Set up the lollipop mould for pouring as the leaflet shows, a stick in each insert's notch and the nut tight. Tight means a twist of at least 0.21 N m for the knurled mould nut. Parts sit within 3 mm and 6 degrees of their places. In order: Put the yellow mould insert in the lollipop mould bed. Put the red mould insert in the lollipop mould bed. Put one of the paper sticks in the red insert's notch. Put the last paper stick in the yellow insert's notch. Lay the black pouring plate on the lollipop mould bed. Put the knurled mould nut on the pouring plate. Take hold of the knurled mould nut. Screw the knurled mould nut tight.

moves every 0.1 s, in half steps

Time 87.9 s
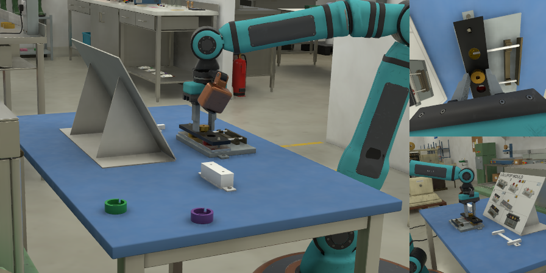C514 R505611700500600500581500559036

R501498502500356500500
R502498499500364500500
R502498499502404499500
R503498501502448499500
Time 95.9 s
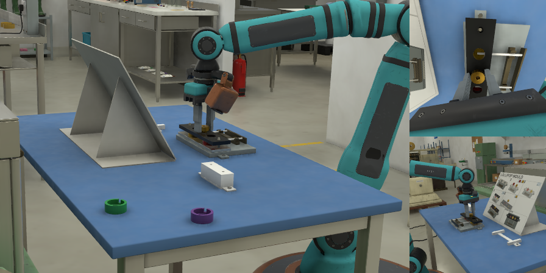C514 R505611700500600500578500562027

R503500501500628500500
R503500501500640500500
R502500499500642500500
R502500499500644500492
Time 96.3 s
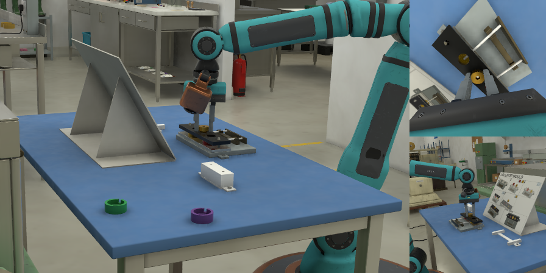C514 R505611700500600500599500488027

R502500499500644500500
R502500499500644500500
R501500502500644500500
R501500502500644500500
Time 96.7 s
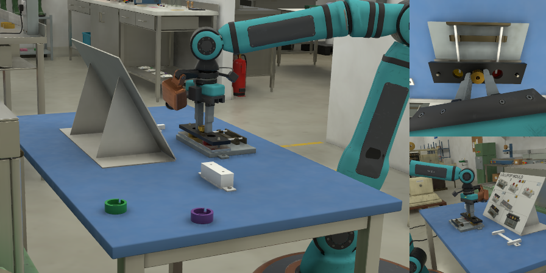C514 R505611700500600500557500418027

R501500502500644500500
R500500500500642500500
R500500500500638500500
R500500500501628502500
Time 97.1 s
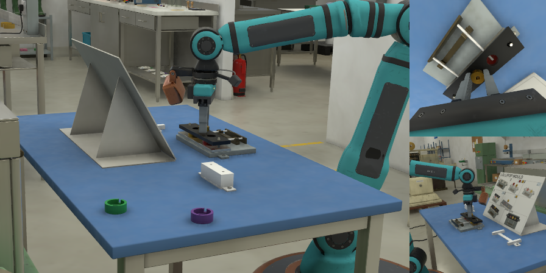C514 R505611700500600500479500402027

R500500500501604502500
R501500502501578502500
R501500502500558500500
R501498502500548500500
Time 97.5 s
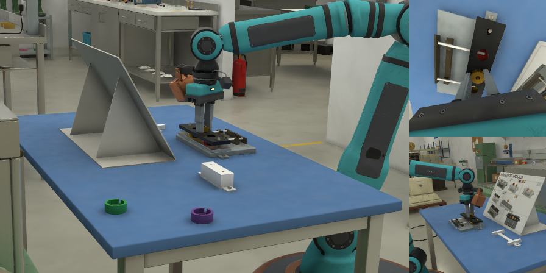C514 R505611700500600500438500422027

R501498502500546500500
R501498502500546500500
R501498502500544500500
R501498502500544500500
